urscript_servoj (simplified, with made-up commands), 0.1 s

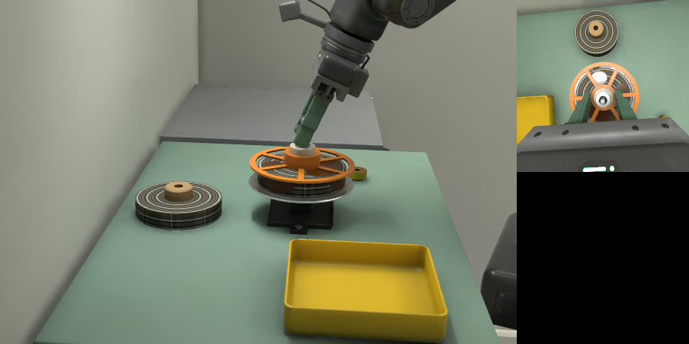R joints -43 11 110 -13 39 -150, 421 209 127, 35 14 -92, 36 -93 0, 41. Torso joints 317. Camera 45 1160 441, 40 -85 -34, -90 -43 2
servoj([-0.7529, 0.1987, 1.9114, -0.2256, 0.6786, -2.6096])
rq_move(160)
set_torso([0.317])

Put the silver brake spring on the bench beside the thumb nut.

rq_move(218)
